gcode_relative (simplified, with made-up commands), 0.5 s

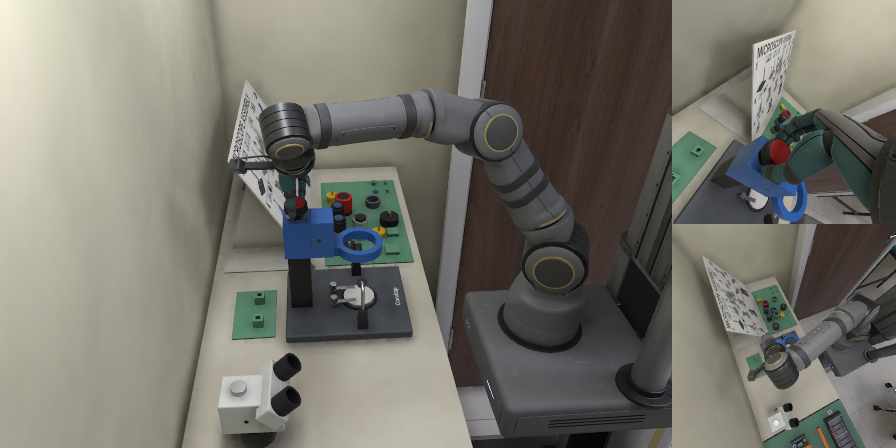R 498 -80 1060, 0 0 -100, -16 -99 0, 37, tips 13 14 105, 21 63 105, 6 64 105. Base. Camera 468 766 1597, -4 -82 -57, -100 6 -2

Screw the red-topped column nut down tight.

G91 G1 X-1.1 Y0.6 Z-0.1 A0.7 B-0.1 C55.1 S47.1
M100 (thumb) 0.0 -5.4 0.1
M100 (index) -1.0 3.8 0.0
M100 (middle) -0.1 3.3 0.0
